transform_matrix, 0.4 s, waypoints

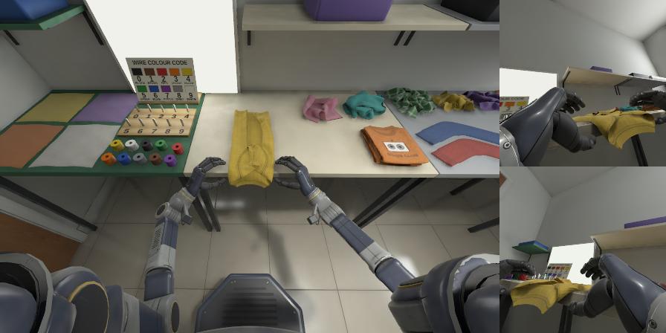R 511 -107 774, 51 82 -27, 47 0 88, 60, tips 15 10 125, 21 85 126, 4 85 125, -12 85 122, -27 87 109. L 511 105 769, 51 -82 -27, -47 0 -88, 60, tips 15 -10 124, 21 -84 126, 4 -85 125, -13 -85 122, -28 -87 109. Base. Head 0 52. Camera 108 0 1325, 61 0 -79, 0 -100 0
right matrix: -0.723 0.470 0.507 0.511 0.573 -0.003 0.819 -0.107 0.386 0.883 -0.267 0.774; gripper: 0.060; thumb: 0.015 0.010 0.125; index: 0.021 0.085 0.126; middle: 0.004 0.085 0.125; ring: -0.012 0.085 0.122; little: -0.027 0.087 0.109
left matrix: -0.722 -0.472 0.506 0.511 -0.575 0.002 -0.818 0.105 0.385 -0.882 -0.272 0.769; gripper: 0.060; thumb: 0.015 -0.010 0.124; index: 0.021 -0.084 0.126; middle: 0.004 -0.085 0.125; ring: -0.013 -0.085 0.122; little: -0.028 -0.087 0.109
base: 0.000 0.000 0.000
head: 0.002 0.909

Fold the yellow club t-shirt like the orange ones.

right matrix: -0.721 0.470 0.509 0.515 0.575 -0.004 0.818 -0.078 0.387 0.883 -0.267 0.776; thumb: 0.015 0.009 0.125; middle: 0.004 0.084 0.125; ring: -0.012 0.086 0.122; little: -0.027 0.088 0.109
left matrix: -0.721 -0.472 0.507 0.513 -0.576 0.002 -0.817 0.074 0.385 -0.882 -0.273 0.771; thumb: 0.015 -0.009 0.124; ring: -0.013 -0.086 0.122; little: -0.028 -0.088 0.109
